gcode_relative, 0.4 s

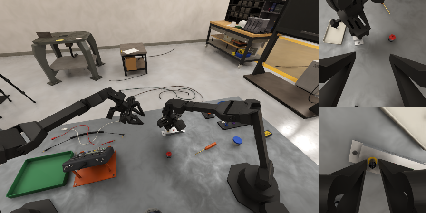R 420 -156 39, 0 -1 -100, 43 -91 1, 18. L 377 -3 202, -10 -61 -79, -98 18 -2, 50. Camera -77 -14 676, 74 -13 -66, -17 -99 0

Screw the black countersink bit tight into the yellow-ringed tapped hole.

T1 G91 G1 X0.1 Y-0.3 Z0.0 A0.1 B0.2 C3.5 S13.2
T2 G91 G1 X0.0 Y0.0 Z0.3
